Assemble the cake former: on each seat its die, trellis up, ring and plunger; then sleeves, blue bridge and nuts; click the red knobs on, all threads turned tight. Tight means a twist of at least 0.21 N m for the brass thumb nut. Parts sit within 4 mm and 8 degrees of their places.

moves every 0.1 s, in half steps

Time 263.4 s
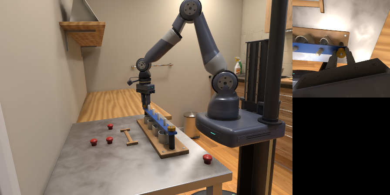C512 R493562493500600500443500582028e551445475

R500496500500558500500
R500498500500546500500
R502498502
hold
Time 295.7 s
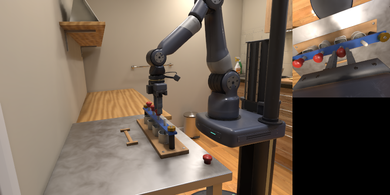C512 R506555440500600500526500403028e565440458

R500520502
hold
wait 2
R502510502
R502504502
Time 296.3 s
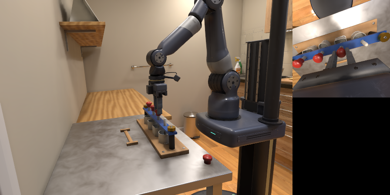C512 R506555440500600500526500403028e565440458

R502496502
R502490502
hold
R500498502
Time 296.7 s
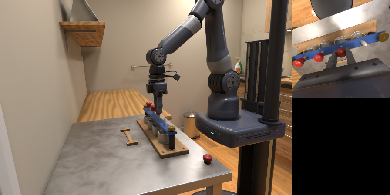C512 R506554440500600500526500403028e566440459

R500506502
R500510500
R500506500
hold
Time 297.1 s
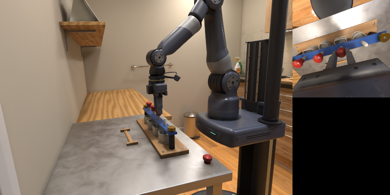C512 R506555440500600500526500403028e565440458

hold
R500502502500500500510
hold
hold
hold
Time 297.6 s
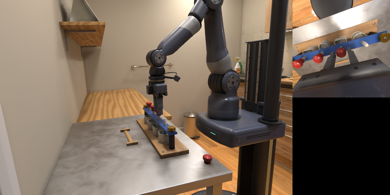C512 R506555440500600500526500403038e565440458

R500500500
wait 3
R500484502
R502466500
R505448495
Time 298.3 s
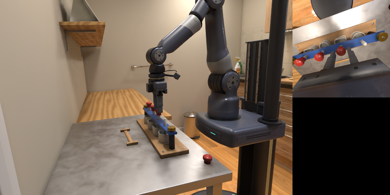C512 R506552440500600500526500403038e568439459

R511444485500498500500
R527470463500494500500
R544506439500492500506
R556534418500492498500
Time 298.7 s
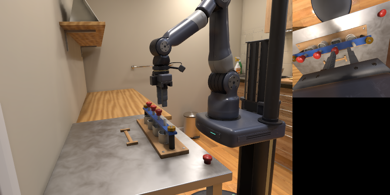C512 R511546432500600501529501404042e574438459

R562550410500490498500
R562556409498490500500
R564556408498490500500
R564556408498488498500
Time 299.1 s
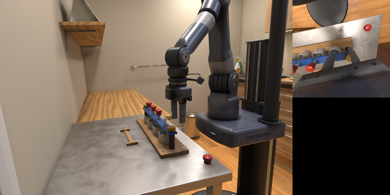C512 R524557412500600501536501407044e570440450

R564556408498488498500
R562556410498490500500
R558552418498492500500
R543540437498494498500
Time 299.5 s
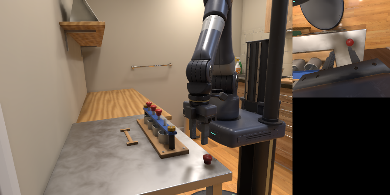C512 R537569392500600501543501410044e567444435

R528524461498494498500
R513510483
R503502495
hold
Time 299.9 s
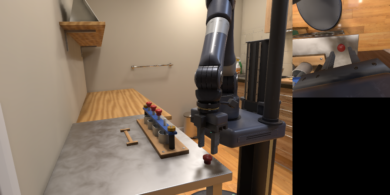C512 R541573387500600500546500411044e567446430

hold
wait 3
R500510502
R500522502
R500534502
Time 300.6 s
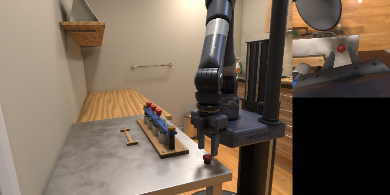C512 R541575387500600500546500411044e566447428

R500536502
R501530504
R500518502
hold
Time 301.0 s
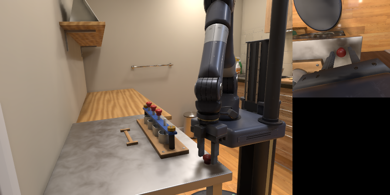C512 R541582387500600500546500411044e563450424

hold
R498498502500500500460
R498500502500500500460
R500500502500500500460
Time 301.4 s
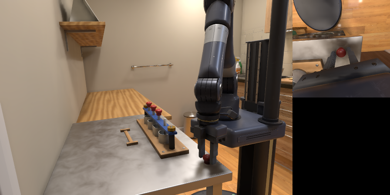C512 R541582387500600500546500411033e563451423

R500498502500500500467
hold
hold
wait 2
R500484502
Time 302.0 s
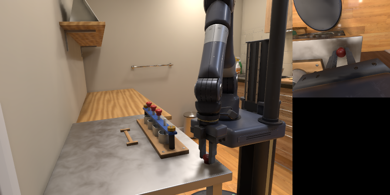C512 R541582387500600500546500411028e563451424

R500466502
R500438502
R499418504
R489414515
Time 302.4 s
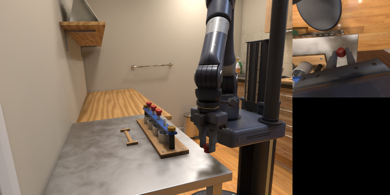C512 R541569387500600500546500411028e568445432

R476424530
R454440553
R434456574
R423466587
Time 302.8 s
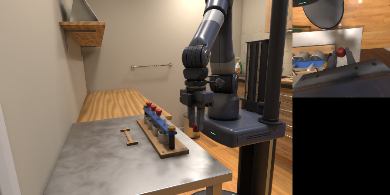C512 R532556397501600500546499411028e571441445

R420470591
R421474589
R426476584
R444482562
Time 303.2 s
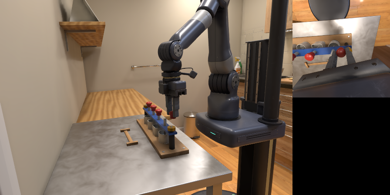C512 R516550416501600500546499411028e570439453

R462486541
R482494520
hold
hold
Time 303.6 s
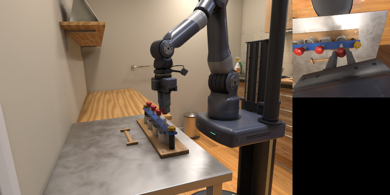C512 R511548421500600500546500411028e569439455

hold
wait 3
R500508502
R500514502
R500518502
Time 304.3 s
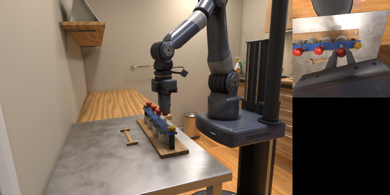C512 R511550421500600500546500411028e568440454

R500518502
R500518502
R500518502
R500514502
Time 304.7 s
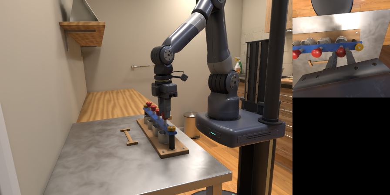C512 R511554421500600500546500411028e566440453

R500510500
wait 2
R500508502
R500512502
R502516502
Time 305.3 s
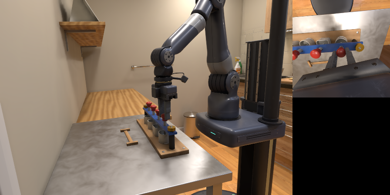C512 R511555421500600500546500411028e565440452

R502518502
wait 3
R500512502
R500504502
R502496502
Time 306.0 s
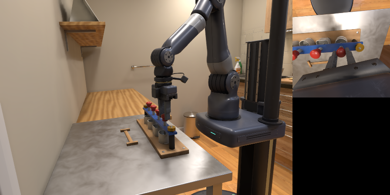C512 R511555421500600500546500411028e565441452

R502490502
hold
R498498502
R498506502
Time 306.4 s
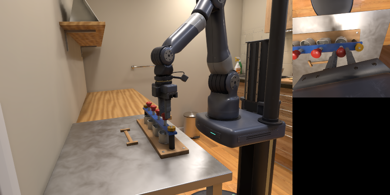C512 R511554421500600500546500411028e566440453

R500508500
hold
R500502502
R500502502
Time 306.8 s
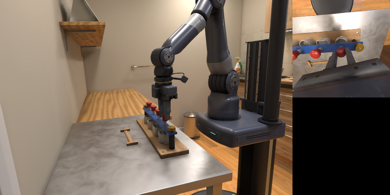C512 R511555421500600500546500411028e565440452

hold
R500502502500500500510
hold
hold
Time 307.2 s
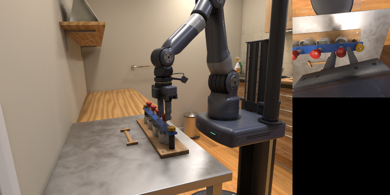C512 R511556421500600500546500411038e565441452

hold
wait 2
R500488502
R500472502
R499450504
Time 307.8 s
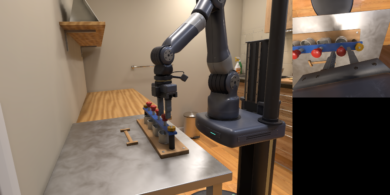C512 R511553421500600500546500411038e567440453

R492434510
R482422520
R472418531500500500540
R465420538500500500540
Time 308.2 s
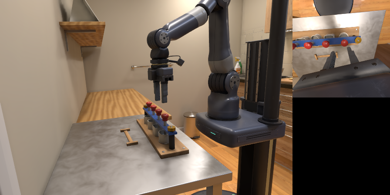C512 R507537425500600500546500411044e573438458

R464430539500500500535
R470448531
R482466520
R492484510
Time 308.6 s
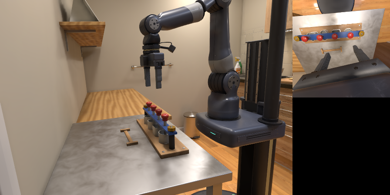C512 R501525432500600500546500411079e575438461

hold
hold
hold
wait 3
R498504517
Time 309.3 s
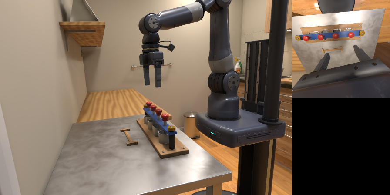C512 R501524432500600500546500411079e575438461

R496510536500498500500
R491516563
R488522587500496500460
R486526602500494500500
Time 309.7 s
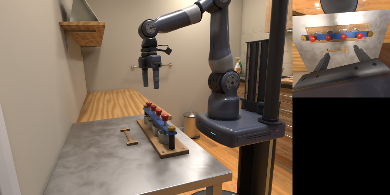C512 R499528445500600500547500412079e575438462

R485530608502494500500
R484530612502494500500
R484530612500494500500
R483530610500496500500
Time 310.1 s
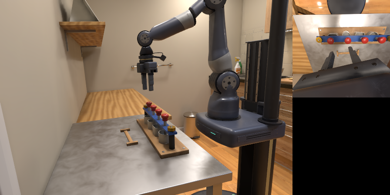C512 R496534468501600499551499414043e571438466

R483532610502496502500
R487538597502494502500
R490546582
R493554553502498500500
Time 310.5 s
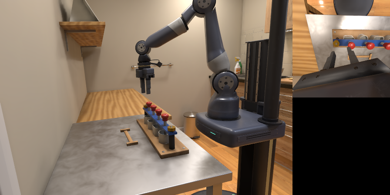C512 R493543489500600499554499416039e563440471

R496560528
R498550511
R501534504
R502514500
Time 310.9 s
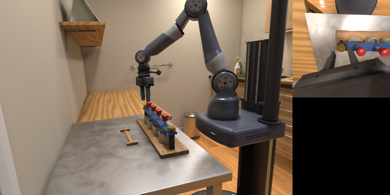C512 R493553493501600500554499416039e556443474

R502504500
hold
hold
hold
R500498500
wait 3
R500510500
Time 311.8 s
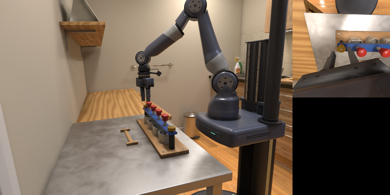C512 R493554493500600500554500416039e556443474

R500522500500498500500
R500530500
R500532500
R500524500
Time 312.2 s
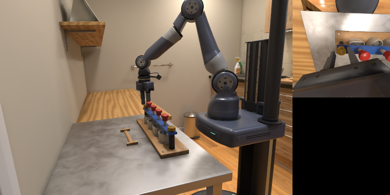C512 R492559493501600500555500416039e552444475

R502516500
hold
hold
R500500500500500500476
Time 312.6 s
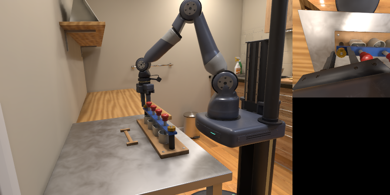C512 R492562493501600500555500416039e551445475

hold
hold
R500498502
hold
hold
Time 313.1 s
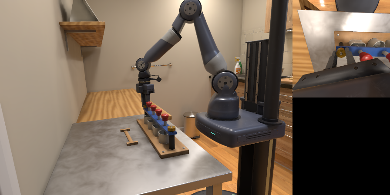C512 R493562493501600500555499417028e550445475

R500498502500518502500
R500498502500532502500
R500498500500526500500
R500498500500512500500
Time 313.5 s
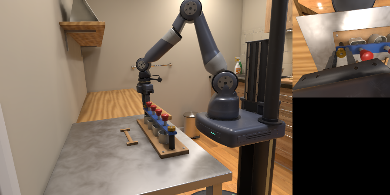C512 R493562493500600500543500410029e551445475

hold
hold
R500498502500502500510
R500498502500502500508
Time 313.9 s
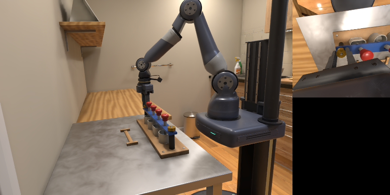C512 R493562493500600500542500409029e551445475

hold
hold
R502500500500486500500
R502500500500462500500
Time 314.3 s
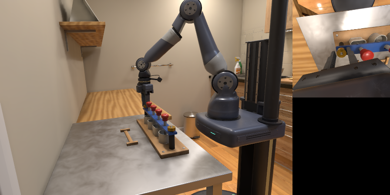C512 R493562493500600500545500411037e551445475

R500500500500460500500
R500500500500478500500
hold
hold
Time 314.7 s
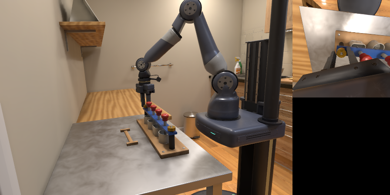C512 R492562493500600500561500420037e551445475

hold
hold
R500498500500500500479
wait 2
R500500502
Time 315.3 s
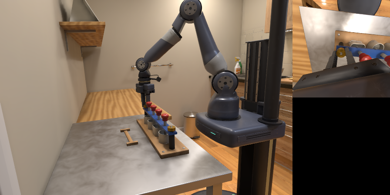C512 R493562493501600500561500420027e551445475

hold
hold
R500500502500510500500
R500500502500526500500
R500500502500532500500
